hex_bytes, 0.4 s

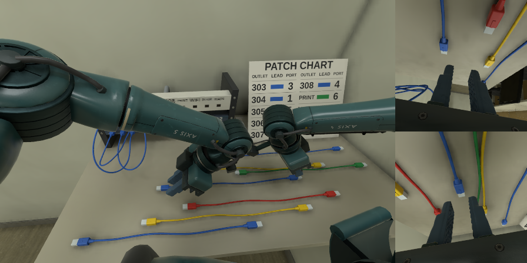R 288 390 309, 53 85 6, -10 0 99, 23. L -65 374 240, -65 76 -2, 2 -1 -100, 23. Base. Head -17 39. Camera 445, 0 63 78, 100 0 0

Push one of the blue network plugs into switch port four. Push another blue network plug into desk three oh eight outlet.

800800800800800800CA69226B296C78F7F0784CA6800800800800800
